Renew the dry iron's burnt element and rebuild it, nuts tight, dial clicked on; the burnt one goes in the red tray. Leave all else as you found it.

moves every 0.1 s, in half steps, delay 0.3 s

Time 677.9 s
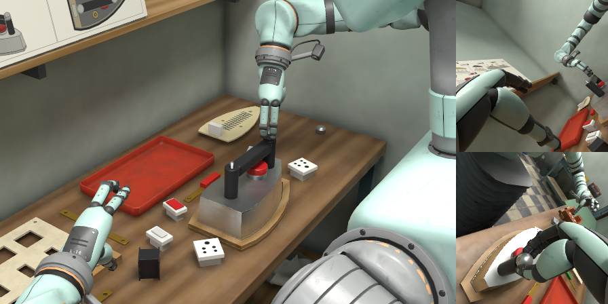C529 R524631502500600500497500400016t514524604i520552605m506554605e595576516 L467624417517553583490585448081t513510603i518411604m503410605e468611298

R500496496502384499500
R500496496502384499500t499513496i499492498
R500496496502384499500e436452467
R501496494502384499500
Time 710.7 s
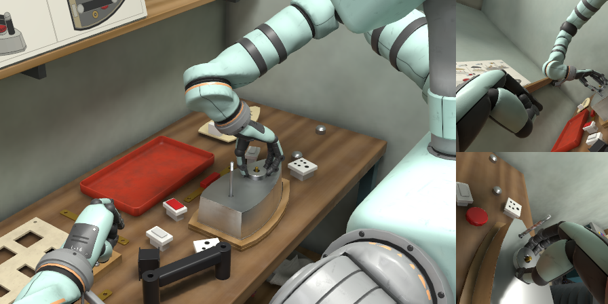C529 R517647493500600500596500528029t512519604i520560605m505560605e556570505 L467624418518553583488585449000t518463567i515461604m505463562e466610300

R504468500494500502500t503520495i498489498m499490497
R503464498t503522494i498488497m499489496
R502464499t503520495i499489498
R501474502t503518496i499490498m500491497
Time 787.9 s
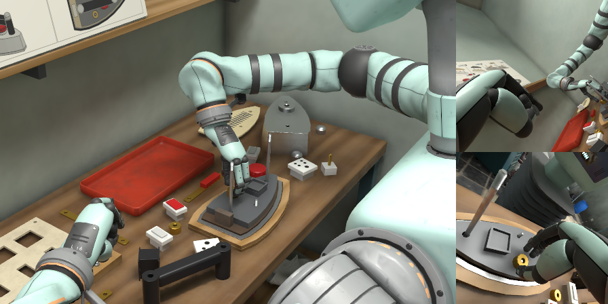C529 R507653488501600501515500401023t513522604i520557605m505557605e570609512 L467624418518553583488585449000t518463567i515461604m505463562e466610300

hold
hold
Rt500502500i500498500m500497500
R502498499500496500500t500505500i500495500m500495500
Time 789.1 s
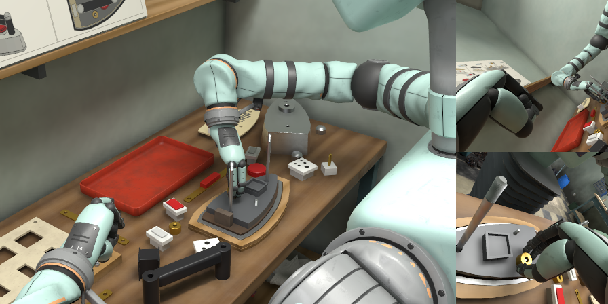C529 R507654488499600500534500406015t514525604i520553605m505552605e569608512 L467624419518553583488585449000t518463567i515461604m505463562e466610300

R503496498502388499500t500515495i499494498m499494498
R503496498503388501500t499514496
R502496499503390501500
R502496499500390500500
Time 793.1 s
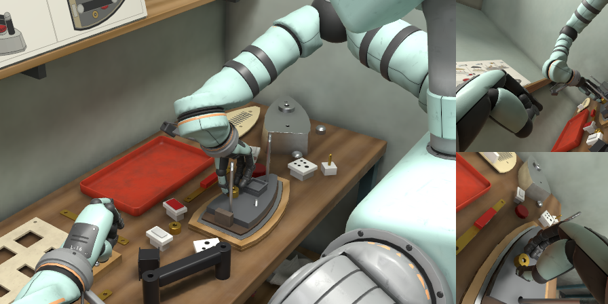C529 R507652488499600500582501557023t512521605i520557605m505557605e548578502 L467624418518553583488585449000t518463567i515461604m505463562e466610300

R504498500500610500500
R504498500498610501500
R504500502498612501500
R504500502498612501500e564576526
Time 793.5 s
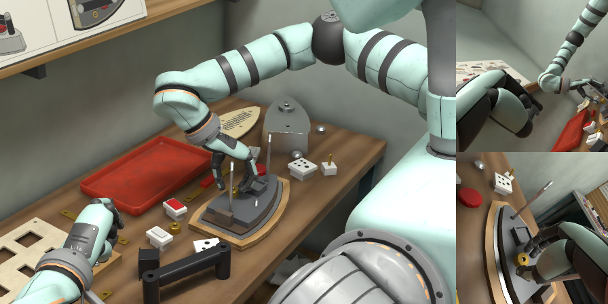C529 R507652488500600501597500475023t512521605i520557605m505557605e552590506 L467624418518553583488585449000t518463567i515461604m505463562e466610300

R503500501500612500500
R504504500500612500500
R503510501499604503500
R503506501499564503500
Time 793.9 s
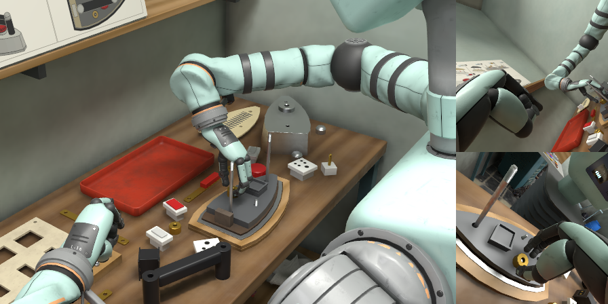C529 R507652488500600500545500411023t512521605i520557605m505557605e565605511 L467624418518553583488585449000t518463567i515461604m505463562e466610300

R502500499499522503500
hold
hold
Rt500504500i500499501m500497500
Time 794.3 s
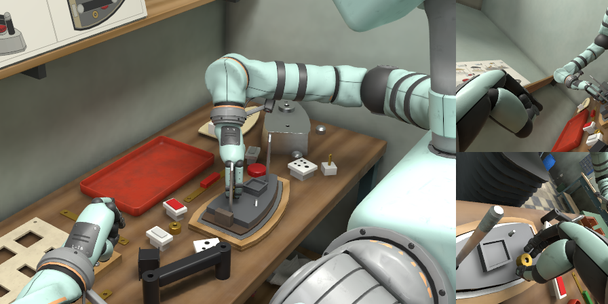C529 R507654488500600500496500400023t512521605i520557605m505557605e577614513 L467624419518553583488585449000t518463567i515461604m505463562e466610300

R502498499500496500500t500506500i500497501m500495500
R502498499500490500500t500506500i500496500
R502498499500486500500t500501500i500494500m500495500
R502496499500474500500t501506498i500498499m500499499
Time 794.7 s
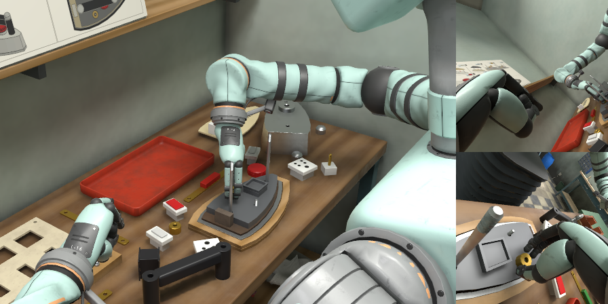C529 R507654488500600500497500400020t512523605i520556606m505555605e577614513 L467624419518553583488585449000t518463567i515461604m505463562e466610300

R502496499501456502500t501512496i499496498m500497498
R502498499501428502500t501518494i499494497m500495497
R502498496502402499500
R502496496502392499500i499493498m500494498
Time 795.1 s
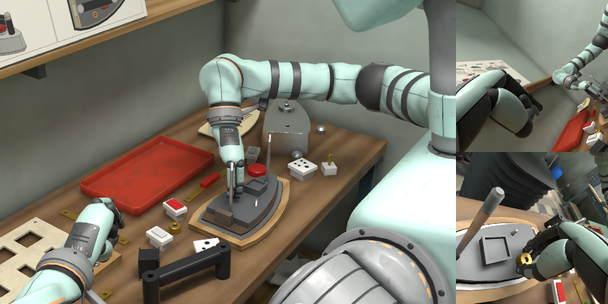C529 R507654489499600500518500402015t513525605i520553605m505552605e572611513 L467624418518553583488585449000t518463567i515461604m505463562e466610300

R502496496502390499500
R502496496503388501500
R503496498503388501500
R503496498502390499500e459450472
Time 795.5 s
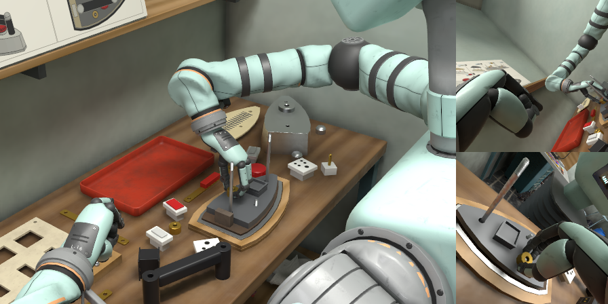C529 R507654488500600500582500443014t514526604i520553605m505552605e557597508 L467624419518553583488585449000t518463567i515461604m505463562e466610300

R502496499502390499500
R502496499500388500500
R503496501500388500500
R503496501500390500500
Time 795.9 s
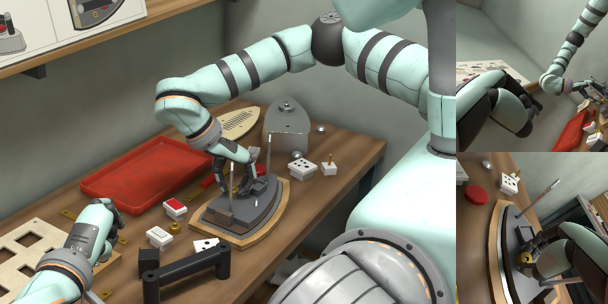C529 R507654488500600500597500522014t514527604i520554605m505553605e548585503 L467624418518553583488585449000t518463567i515461604m505463562e466610300

R503496501501390502500e521468508
R503498501501390502500
R501500502500390500500t499514495i499491497m500494497
R500498500501390502500t501515495i499492498
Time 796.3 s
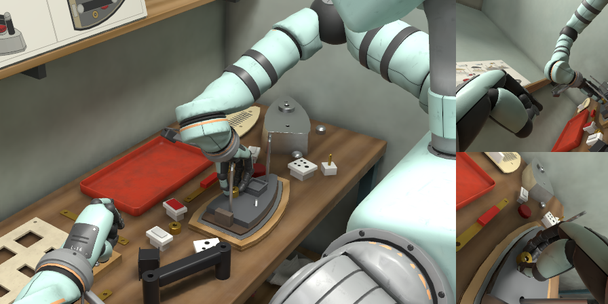C529 R507653488500600500548500588014t514527604i520554605m505552605e550575503 L467624418518552583488585449000t518463567i515461604m505463562e466610300

R502498499499390503500
R502496499498392501500
R502496499500392500500
R500498500501390502500
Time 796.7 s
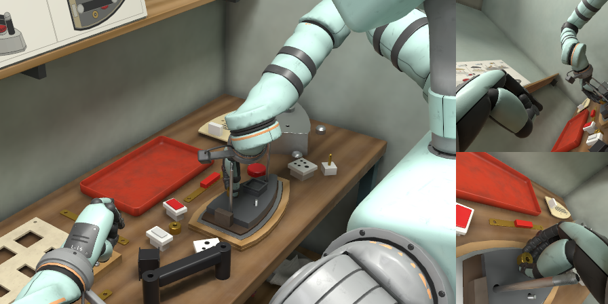C529 R507654488500600500466500594013t512527604i520553605m504553605e562570508 L467624418518553583488585449000t518463567i515461604m505463562e466610300

R500498500498390501500
R502498499497390499500
R501498497498398501500t504516495
R499496498499438503500
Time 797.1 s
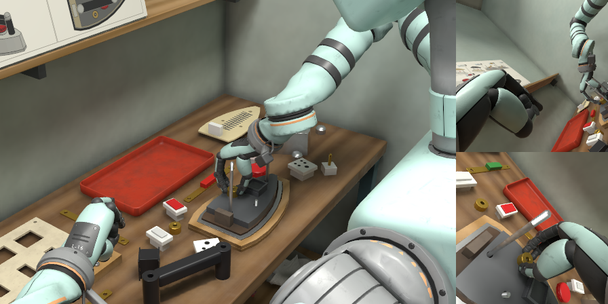C529 R507654488501600501407500538013t512527604i520552605m504553605e582570514 L468624419518553583488585449000t518463567i515461604m505463562e466610300

hold
hold
hold
R500494496499516498500t502508498i499497499m500497499
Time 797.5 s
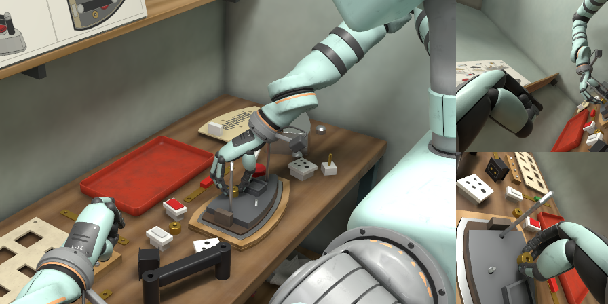C529 R507654489499600501401499490013t513527604i520552605m504553605e586566513 L467624419518553583488585449000t518463567i515461604m505463562e466610300

R500492496499536498500t500499500i500499500m500499500
R500490496500570500500i500501500m500501500e487516506
R501486497498600501500t501498500i500502500m500502500e456514497
R499488498499614503500t501498500i500502500m500502500e428504491
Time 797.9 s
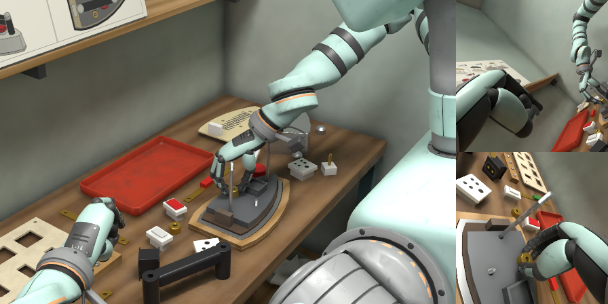C529 R507653489500600500400500502015t512526604i520553605m504553605e587568513 L467624419518553583488585449000t518463567i515461604m505463562e466610300

R499494498501616502500t501498500i500503500m500503500
R500498500500616500500t500497500i500502500m500502500
R500498500500616500500
R502498499502616499500m501500500
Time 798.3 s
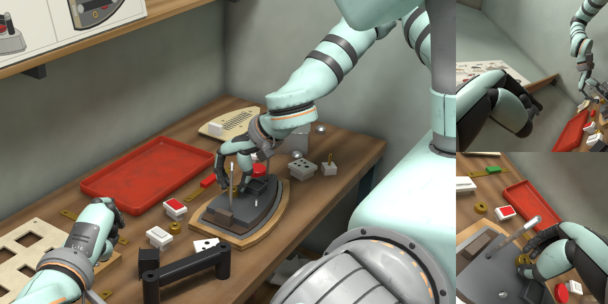C529 R507652488500600499430500572019t513524605i521555605m504556605e574569512 L468624418518553583488585449000t518463567i515461604m505463562e466610300

R503496498502616499500
R502496496502616499500
R501498497502616499500
R502498499502616499500
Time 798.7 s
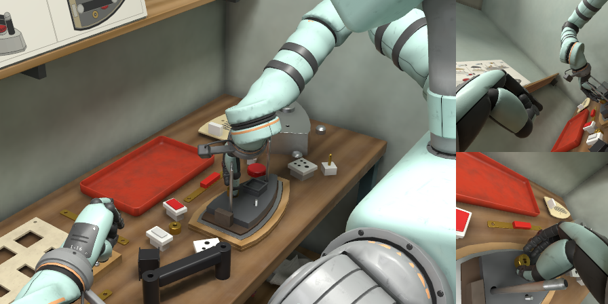C529 R507652489499600499509501600023t513522605i521556605m505557605e556571505 L467624418518553583488585449000t518463567i515461604m505463562e466610300

R503498498500614500500
R503498498500614500500
R503498501500612500500e505554511
R503498501500612500500
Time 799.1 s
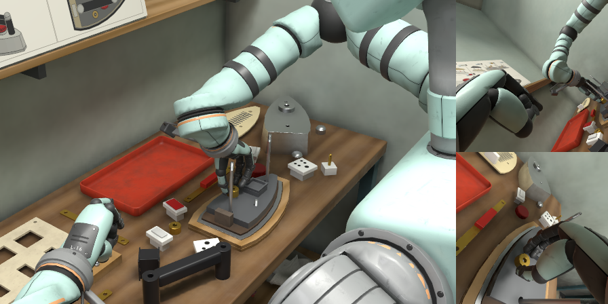C529 R507652488499600500582501557023t513522605i521556605m505557605e548578502 L467624418518553583488585449000t518463567i515461604m505463562e466610300

R503498501498612501500
R503498501498610501500
R506498501500610500500
R506500501500612500500
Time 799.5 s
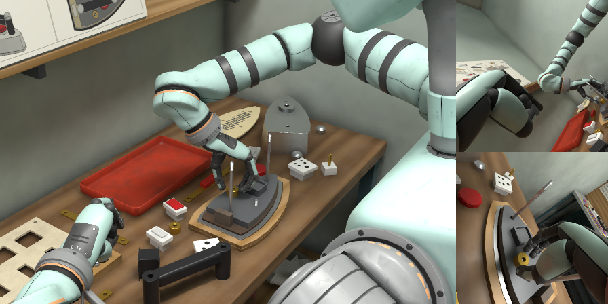C529 R506652488499600500597501475023t513522605i521556605m505557605e552590506 L467624418518553583488585449000t518463567i515461604m505463562e466610300

R503500501498612501500
R503506501499612503500e581582515
R503510501499604503500
R503506501499566503500
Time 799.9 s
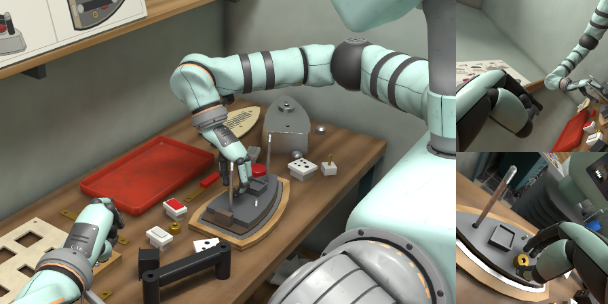C529 R507652488501600500545500411023t513522605i521556605m505557605e565605512 L467624418518553583488585449000t518463567i515461604m505463562e466610300

hold
hold
R501496497498500501500
hold
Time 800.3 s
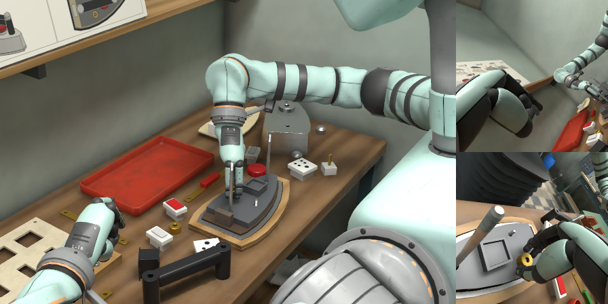C529 R507654489500600500496500400023t513521605i521556605m505557605e577615513 L468624419518553583488585449000t518463567i515461604m505463562e466610300

hold
R502498499501496502500t500503500i499497500m500497500
R502498499503494501500t500505500i499495500m500495500
R502498499502492499500t500505500i500495500m500495500
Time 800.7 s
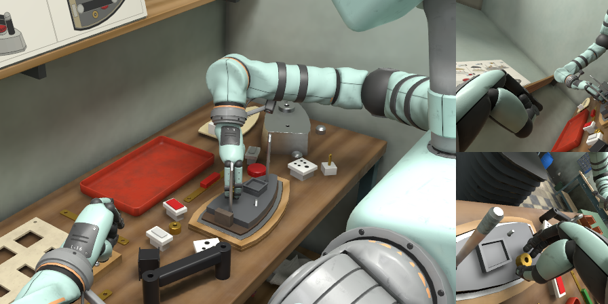C529 R507654488500600500496499400023t513521605i521556605m505557605e577615513 L467624419518553583488585449000t518463567i515461604m505463562e466610300

R502496499500486500500t500501500i500499500m500499500
R502496499500474500500t500507498i500498499m500498499
R502498499500456500500t501513496i499495498m500496497
R501498497500428500500t501516495i499493498m500493497
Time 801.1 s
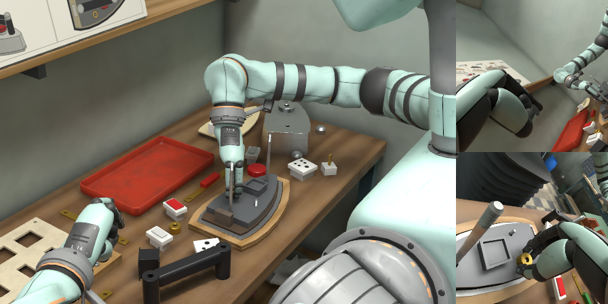C529 R507654488500600500503500400017t513524605i520553606m505553606e576614513 L467624418518553583488585449000t518463567i515461604m505463562e466610300

R501496497500402500500i499494498
R501496497502392499500t500516495i499493498m499493498
R502496496503390501500
R502496496503388501500t499515495
